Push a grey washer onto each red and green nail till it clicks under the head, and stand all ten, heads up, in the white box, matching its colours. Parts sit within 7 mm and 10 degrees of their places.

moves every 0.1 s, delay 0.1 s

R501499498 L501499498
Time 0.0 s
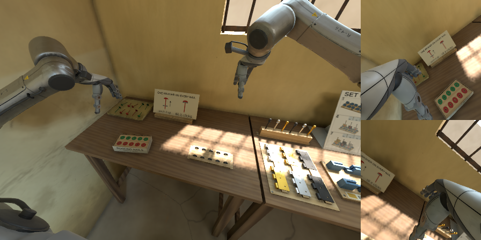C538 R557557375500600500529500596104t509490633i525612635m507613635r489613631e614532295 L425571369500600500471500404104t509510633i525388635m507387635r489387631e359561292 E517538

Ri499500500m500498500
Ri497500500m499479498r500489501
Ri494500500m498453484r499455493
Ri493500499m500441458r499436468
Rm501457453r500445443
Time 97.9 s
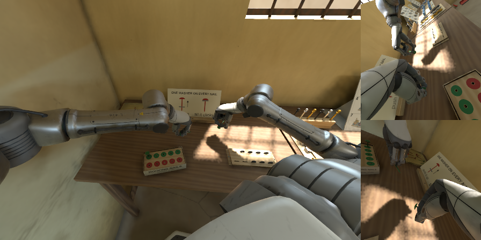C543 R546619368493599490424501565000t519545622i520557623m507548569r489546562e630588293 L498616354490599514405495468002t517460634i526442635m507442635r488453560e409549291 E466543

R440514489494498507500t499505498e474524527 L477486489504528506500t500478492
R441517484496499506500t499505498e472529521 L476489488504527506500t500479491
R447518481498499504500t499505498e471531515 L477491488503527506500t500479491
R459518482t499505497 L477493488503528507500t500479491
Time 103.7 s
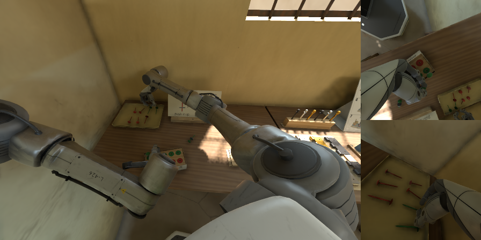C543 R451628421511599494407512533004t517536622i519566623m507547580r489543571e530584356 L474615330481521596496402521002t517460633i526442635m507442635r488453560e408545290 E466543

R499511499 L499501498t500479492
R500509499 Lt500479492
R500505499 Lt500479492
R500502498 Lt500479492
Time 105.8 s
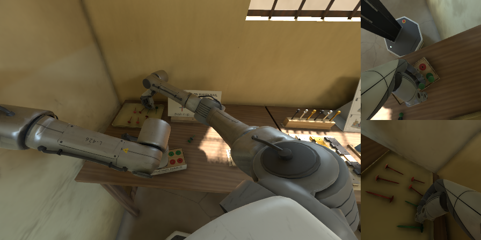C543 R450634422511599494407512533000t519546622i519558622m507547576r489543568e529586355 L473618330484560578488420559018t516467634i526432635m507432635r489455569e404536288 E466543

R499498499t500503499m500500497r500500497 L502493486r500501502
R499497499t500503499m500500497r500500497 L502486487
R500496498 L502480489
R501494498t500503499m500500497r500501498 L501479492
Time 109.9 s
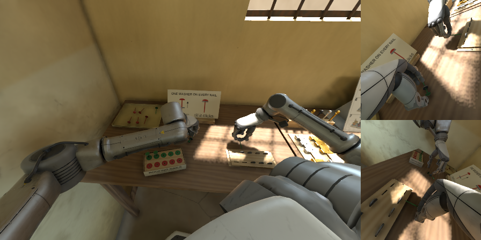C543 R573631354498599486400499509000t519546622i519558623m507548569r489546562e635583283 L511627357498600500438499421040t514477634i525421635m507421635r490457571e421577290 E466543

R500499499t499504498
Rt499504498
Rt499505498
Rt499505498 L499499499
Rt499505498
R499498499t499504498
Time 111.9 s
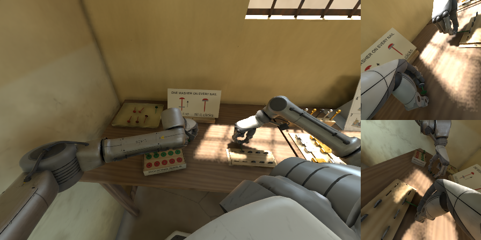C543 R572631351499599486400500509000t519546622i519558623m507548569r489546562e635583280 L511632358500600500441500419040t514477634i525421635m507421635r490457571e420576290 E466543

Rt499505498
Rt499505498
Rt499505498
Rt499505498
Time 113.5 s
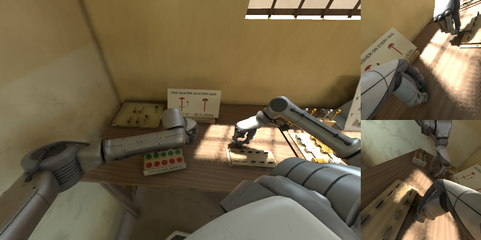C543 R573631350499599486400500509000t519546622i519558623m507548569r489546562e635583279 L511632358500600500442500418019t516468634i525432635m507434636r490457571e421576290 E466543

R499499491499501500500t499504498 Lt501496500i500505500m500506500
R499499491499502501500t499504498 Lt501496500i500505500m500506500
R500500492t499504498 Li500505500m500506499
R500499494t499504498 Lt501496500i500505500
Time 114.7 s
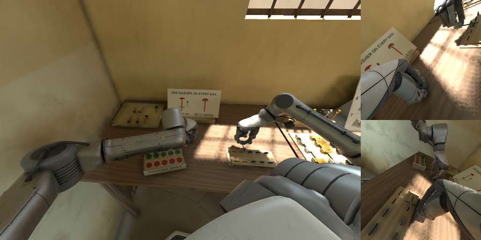C543 R572626346497598479401500511000t519546622i519558623m507548569r489546562e636580278 L511632358500600500442500418002t517460633i526441635m506444635r490457567e421576290 E466543

R500497499t499504498 Lt502478491r500500497
R500498499t499504498 Lt502478491r500499497
Rt499504498 Lt502478491i498510496r500499497
Rt499504498 Lt502478491
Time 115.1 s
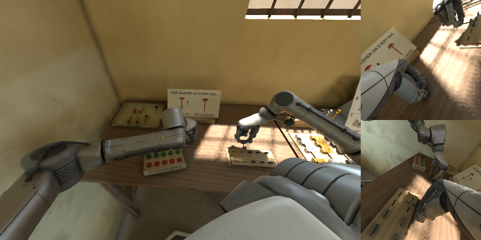C543 R572625346497597477401500511000t519546622i519558623m507548569r489546562e636579280 L511632358500600500442500418002t517460634i526442635m508443635r490456563e421576290 E466543

Rt499504498 L500495499t502478491r500499498
Rt499504498 L500489499t502478491i497510496
Rt499504498 L498484498502503501500t502479491r499498499
Rt499504498 L496483495504508501500t502479491
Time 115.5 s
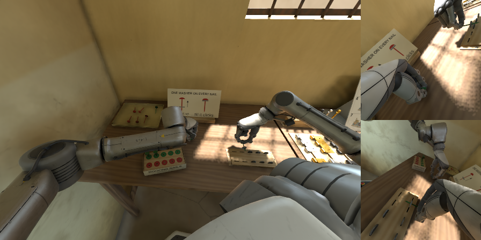C543 R572625346497597477401500511000t519546622i519558623m507548569r489546562e636579280 L511629358500600500442500419002t517460634i526441635m508443635r490455561e421575290 E466543

Rt499504498 L493484492507514502500t502479492
Rt499504498 L490485490509521503500t502479492
Rt499504498 L488484489511525505500t502479492
Rt499504498 L487482488512526506500t502479492
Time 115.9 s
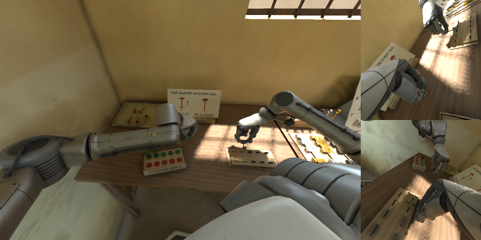C543 R572625346497597477401500511000t519546622i519558623m507548569r489546562e636579280 L508623356497599512424506435002t517460633i525441635m508444635r489454560e414570290 E466543

R495499499500498500500t499504498 L487479488511526508500t502478492e482464500
R485498501500496500500t499504498 L487478488511526509500t502478492e484457500
R469498504500491500500t499504498 L487479488510526510500t502478491
R451497506500486500500t499504498 L486481488510525511500t502478491
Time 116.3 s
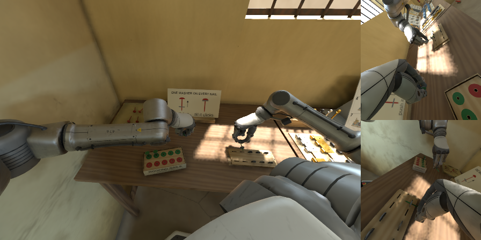C543 R568624347498597477400500506000t519546622i519558623m507548569r489546562e636579282 L502614352494595531405504470002t517460634i525441635m508444635r489454560e405556289 E466543

R440497507500483500500t499504498 L486483488510525512500t502478491
R436496507500482500500t499504498 L487485488510524514500t502479491
R436497507501482501500t499504498 L487487488510524515500t502479491
R436497507501482501500t499504498 L488489488509523516500t502479491
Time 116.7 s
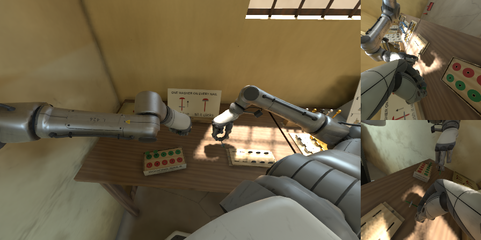C543 R547624350504597476401501485000t519546622i519558623m507548569r489546562e628578305 L498608348491588546401490500002t517460634i525441635m508443635r489454560e402539287 E466543

R436498506500482501500t499504498e450521556 L488491488509522517500t502479492
R435500506500482501500t499504498 L487493488509521519500t502479492
R434501505501481502500t499504498 L487496488509520520500t502479492
R435501505501481502500t499504498 L487498488509520520500t502478492
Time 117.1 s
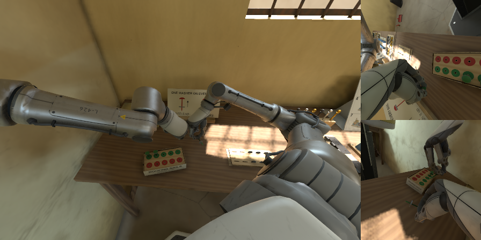C543 R517624353511597478410500456000t519546622i519558623m507548569r489546562e608584329 L491604344488576563414460532002t517460633i525441635m508444635r489454560e404523286 E466543

R435502504501482501500t499504498 L487500488509519521500t502478491
R436504503501482501500t499504498 L488500488508517522500t502478491
R436505503501482501500t499504498 L488501488508516522500t502478491
R436505503501482501500t499504498 L488501488508516523500t502479491m498513493
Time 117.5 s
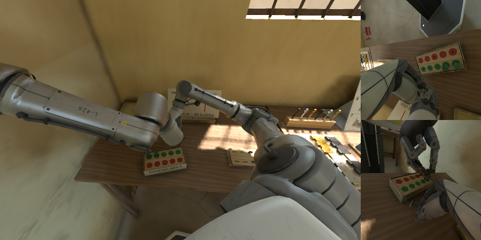C543 R490626356516597482426500433000t519546622i519558623m507548569r489546562e579592345 L486603340485563576442432545002t517460634i525441635m508443635r489454560e410512285 E466543

R436505502501482501500t499504498e424495519 L487501489508515524500t502479492
R437505501501482501500t499504498e426487516 L488501489508513525500t502479492
R447505501501485501500t499504498 L490501490507510521500t502478492i498509497
R461507500501489501500t499504498e451492503 L493500492505507515500t502478492
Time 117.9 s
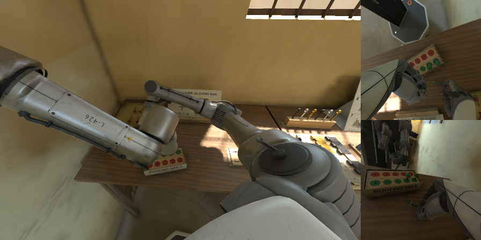C543 R467628357520597486444499417000t519546622i519558623m507548569r489546562e547591353 L481603337484549585475414545002t517461634i525442635m509444635r489454560e421503285 E466543

R477509499501494501500t499504498e470492502 L496499495503504509500t502478491
R491510499t499504498e489493502 Lt502478491
R499507500t499504498e498497501 L500500498500500501500t502478491
R501503500t499504498e499499501 Lt502478491
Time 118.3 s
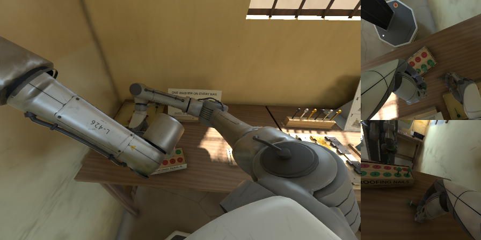C543 R455633358521597489454500411000t519546622i519558623m507548569r489546562e533588355 L480603335483542589491409541002t517461634i525442635m509444635r489454560e427501286 E466543

Rt499504498 Lt502478491
Rt499504498 Lt502478491
Rt499504498 Lt502478491m496514492
Rt499504498 Lt502478491
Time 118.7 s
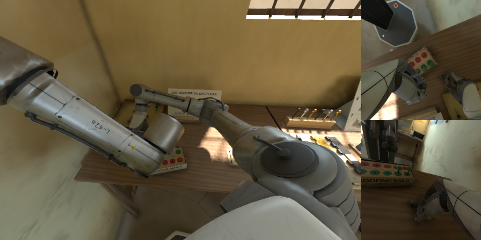C543 R455633358520597489453500412000t519546622i519558623m507548569r489546562e534587355 L479603335483542589491409542002t517461634i525442635m509444635r489454560e427501286 E466543

Rt499504498 Lt502478491
R501499498t499504498 Lt502478491
Rt499504498 Lt503478491
Rt499504498 Lt503478491
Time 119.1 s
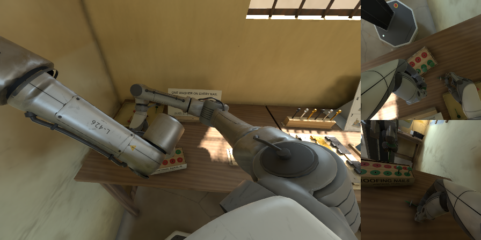C543 R456633358520597489453500412000t519546622i519558623m507548569r489546562e534587355 L479603335483542589491409542002t517461634i525442635m509444635r489454560e427501286 E466543

R500499499500499500500t499504498 Lt503478491
Rt499504498 Lt503478491
Rt499504498 Lt503478491
Rt499504498 Lt503478491
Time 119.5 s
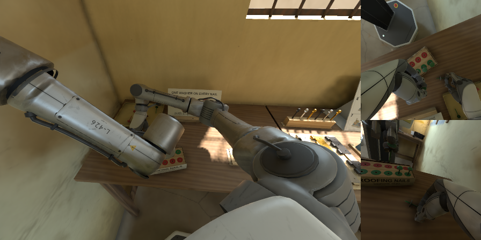C543 R456633358520597489454500411000t519546622i519558623m507548569r489546562e534587355 L479603335483542589491409542002t517461634i525442635m509444635r489454560e427501286 E466543

Rt499503498 L500499498501501500500t503478491
Rt500501500i500499500 L500499496504502501500t503478491i498508496
Rt500499500i500501500 L500501494508504501500t503478492
L501505492513508502500t503478492
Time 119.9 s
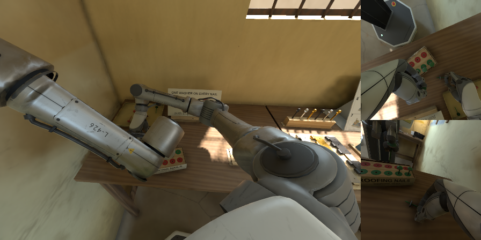C543 R456633358520597489454500411000t519546622i519558623m507548569r489546562e534587355 L479603335484540590493408540002t517461634i525442635m509444635r489454560e427501286 E466543

R499497498t500499500i500502500 L501509491515509502500t503478491
R500492498t500498500 L501513492512507501500
R500487502501502500500t499494500i499504500m500500502r500499502 L501515494507504501500
R501485513502506499500t499491500i499507500m500499506r500498505 L501514497
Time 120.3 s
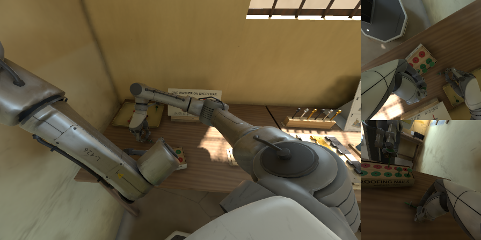C543 R456632358520597489454500411000t519545622i519560623m507548569r489546562e534587355 L480606332493523597498403523002t517461634i525442635m509444635r489454560e425510289 E466543

R503486527504511499500m500500506r500498507 L500511498
R504489543506518499500i499503500m500500503 L500508499
R505491554508523500500m499500502r500499504 L500506499
R505493559509525500500m499500502r500499503 L499504499
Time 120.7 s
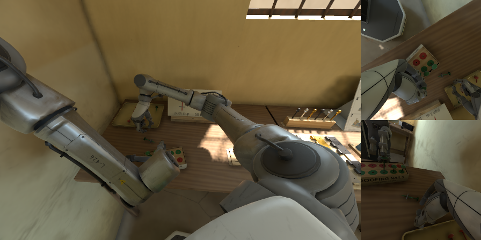C543 R457626372519598491437506423005t517536622i518566623m507548575r489544569e536582357 L481612332494521598499402521002t517461634i525442635m509444635r489454560e426516292 E466543

R505496560509525499500 L499503498
R505497561509525499500m500500502 L500502498t504478491i499507497m496515491
R505498560510525499500m500500502 L500501499
R505500559510525499500m500500502
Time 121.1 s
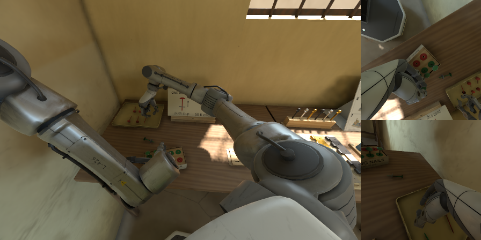C543 R459625395519598495416513448005t517536622i518566623m506548577r490543571e536577359 L481613332494521598499402521002t517460634i526442635m509444635r489454560e426517292 E466543

R504502554509522500500m500500502 Lm498514492
R503503540508517500500m500500502
R502503525506511499500m500500502 Lm499512493
R501501511 Lt501483493i497512496m501503498
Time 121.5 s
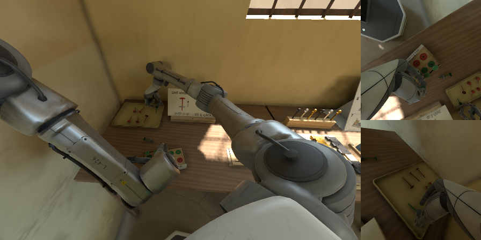C543 R461627419519598500404518480004t517536622i518566623m507547579r490543571e530573359 L481614332494521598499402521000t518456632i527438636m505453630r489454560e426517292 E466543

R500500502502501500500 L499500498t501484494m501501500
Lt501484494i496514495
Lt501484494i496515495
Lt502483494m500503499
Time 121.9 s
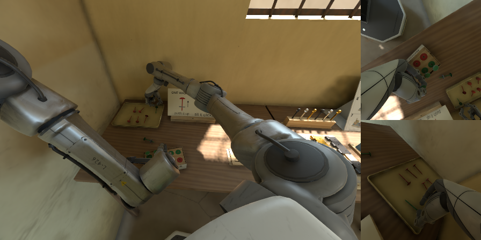C543 R461627421519598501403519483004t517536622i518566623m507547580r490543571e529572359 L481614332494521598499402521000t518456632i527438636m506453631r489454560e426518292 E466543

L499499499t502483493i496516494
R499499497 Lt502482493m500504499
Lt502482493i496516494m500504498
R499498497 Lt502482493
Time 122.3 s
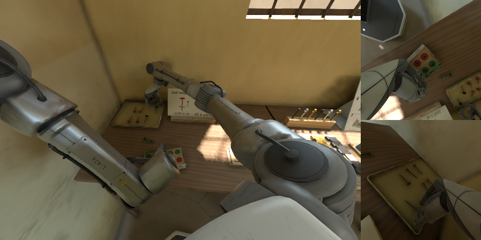C543 R461627421519598501403519483004t517536622i518566623m507547580r490543571e529572359 L481614332494521598499402521000t518456633i527438636m506454631r489454560e426518292 E466543

Lt501482493m500503499
Lt501482493
Lt502482493i495516494
Lt502482493
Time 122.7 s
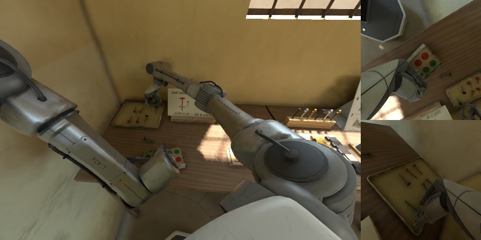C543 R460627421519598501403519483004t517536622i518566623m507547580r490543571e529572359 L481614332494521598499402521000t518456633i528439636m506454631r489454560e426518292 E466543

R500500498 Lt502482493i495517494
R500503498 L500501498t500489496i496514495m500501500
R500506499 L500502498t501489496
R500510499 L500503498t501488496
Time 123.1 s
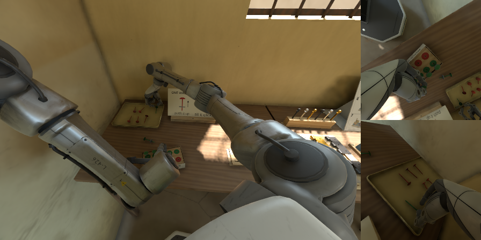C543 R460628421519598501403519483004t517536622i518566623m507547580r490543571e529573359 L481614332494521598499402521000t517457633i527439637m506454631r489454560e426518292 E466543

R500512499 Lt501488496
R501509498 L500501499t501487496
R501504498 Lt501487496i496514495
R500501498 Lt501487496
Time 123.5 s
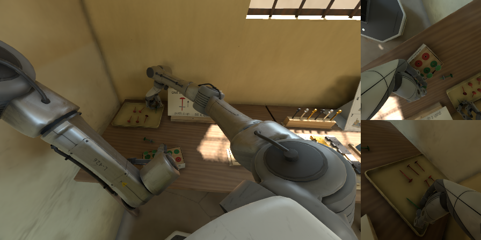C543 R461633421519598501403519483004t517536622i518566623m507547580r490543571e527574358 L481615332494521598499402521000t517457634i527439637m506454632r489454560e426519292 E466543

Lt501487496i496515495
Lt501487495m500502499
hold
Rt500502500i500499501 Lt501491497i497511497
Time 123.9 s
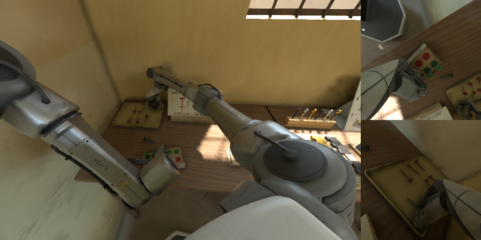C543 R460633421519598501403519483004t517536622i518566623m507547580r490543571e527575358 L481615332494521598499402521000t517457634i528439637m506454632r489454560e426519292 E466543

Rt501505500i501496501 L499498499498500500500t500497499i499503499m500501500
Ri501495500 L499498499496500500500t500500501i500499500m500499500
Rt501505500i501495500 L499497500492499499500t500501500
Rt501505500i500494500 L498497501489499499500i499499500m500498500
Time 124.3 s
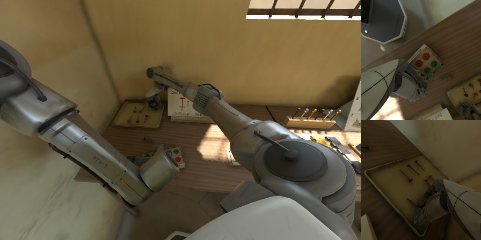C543 R460633421519598501403519483000t518540623i519562624m507547580r490543571e527574358 L480615332494525597499403525000t517458635i529437638m506453632r489454560e426518292 E466543

Rt501505500i500495500 L497496501488499499500t500501499i499499499m500498500
Rt501504500i500495500 L498497501486500499500t499504500i499497499m500496500
Rt500503499i500497498r500500499 L498499501484500499500t499507500i498493499m501488502r500501503
Rt500505497i501495496m500500497r500500497 L499501502484499499500t498510501i498493498m501483504r501503507
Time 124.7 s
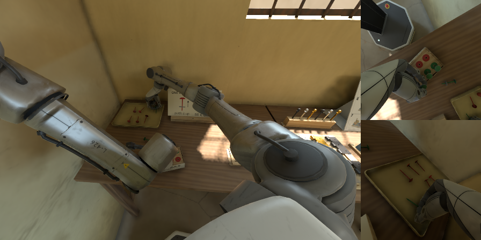C543 R460633421519598501403519483000t518543623i519559625m507547580r490543571e527575358 L480615333494543590497410543000t517458634i528435637m506452631r489454560e425510289 E466543

Rt500505497 L500501502486499499500i498495498m501481505r501503507
Rt501507498i501494498m500500496r500500497 L500502501489500499500t499503500i497498497m500482504r500502507
R500498498m500500497r500500497 L500501495i498500499m500489502e507493498
Rt500506499m500500497r500500497 L500500490498500500500i500502501m500498501r500500503e503496499
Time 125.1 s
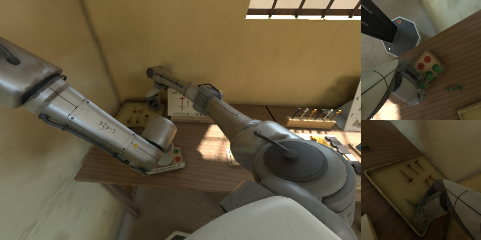C543 R460633421519598501403519483000t519544622i520557623m507547577r490543568e527574358 L479616333494558581496419558020t516467634i526429634m507433635r489457568e429503287 E466543

Rt500505498m500500497r500500497 L500498486i501503502m500502500
R500499498 L500494486i501503501
R500498498m500500497r500501498 L500486487m500502499
R501497497 L501479489m500501500
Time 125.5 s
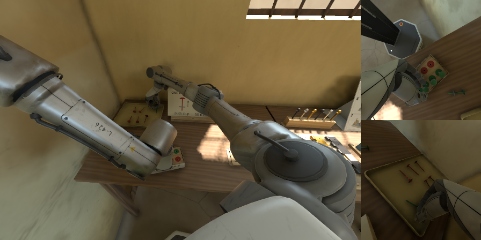C543 R460633421519598501403519483000t519545623i520556623m507547573r490543565e527574358 L480615328494560580496420560019t516467634i526432636m507431635r489457571e429501286 E466543

R501495497t500505498m500500497r500501498 L501479491
R501492498 L500484494
R500488498t500505498m500501498r500501499 L500491497
R500486498 L499496498
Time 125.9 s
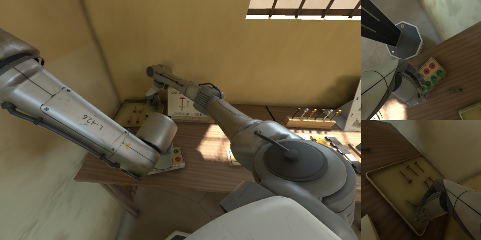C543 R460631421519598501403519483000t519545623i520556624m507547570r490544563e528574359 L480608325494560580496420560018t516467634i526432635m507432636r489457571e429494282 E466543

R500487499
R500490498
R500494498 L500500499
hold
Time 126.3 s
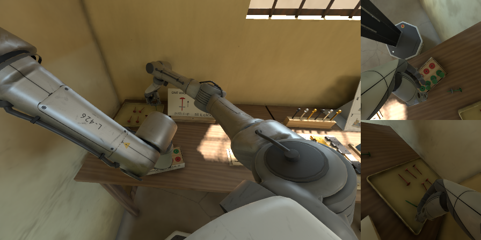C543 R460626421519598502403519483000t519545623i520556624m507548569r490545562e529572359 L480607325494560580496420560018t516467634i526432635m507432636r489457571e429493282 E466543

hold
hold
Rt500506497i500497498r499501499 Le490509503
Le475524507
Re498496501 Le465537510
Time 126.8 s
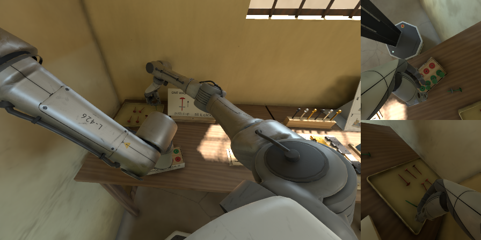C543 R460626421519598501403519483000t519545623i520556624m507548569r490545562e528572359 L480607325494560580496420560018t516467634i526432635m507432636r489457571e428494282 E466543

Le464543509
Le468546508
Le471548507
Le473550505
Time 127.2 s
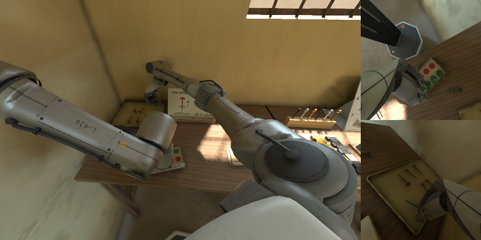C543 R460626421519598501403519483000t519545622i520556623m507548569r489546561e529571359 L480607325494560580496420560018t516467634i526432635m507432636r489457571e414510286 E466543

Le479554504
Le484549502
L500499499
hold
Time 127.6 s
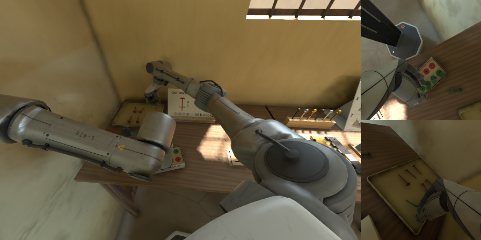C543 R460626421519598501403519483000t519545622i520556623m507548569r489546561e529571359 L480607325494560579496420560018t516467634i526432635m507432636r489457571e405531287 E466543

hold
hold
Rt500506497i501497499
R501497494t500506497 L499499500499499499500t499503500i500497500m500497500
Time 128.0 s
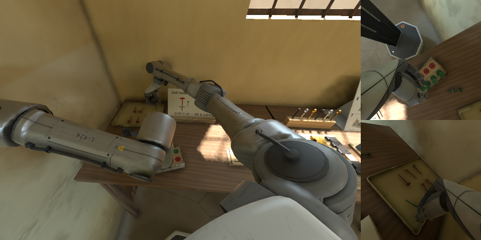C543 R460626421519598501403519483000t519545622i520556623m507548569r489546561e529571360 L480607325494560580496420560018t516467634i526432635m507432636r489457571e404533288 E466543

R503493486500501501500t500506497 L497499503497496497500t499507500i500493500m500493500
R509487476500502501500t500506497 L494498509493491495500t498510500i500490500m500490500
R518480463499502502500t500506497 L490497515489486493500t498511500i500489500m500489500
R526478455499503502500t500506497e559506497 L487497520486482490500t498511500i500489500m500489500
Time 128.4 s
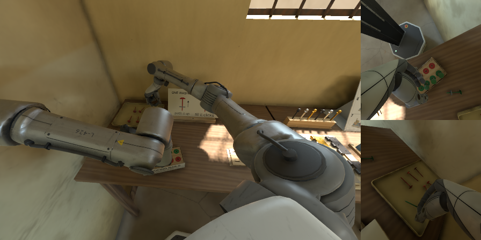C543 R461625418518598501403518484000t519545622i520556623m507548569r489546561e538574360 L479607326492563577491422562027t515471634i526428635m507428635r489457571e403533287 E466543

R534478453498503502500t500506497 L485497522484480489500t498510500i500490500m500490500
R539480455498503502500t500506497 L484499523484480489500i500494500
R543483459498503503500t500506497 L484502523484480489500
R547487462497503502500t500506497i500498499 L483507523484480488500
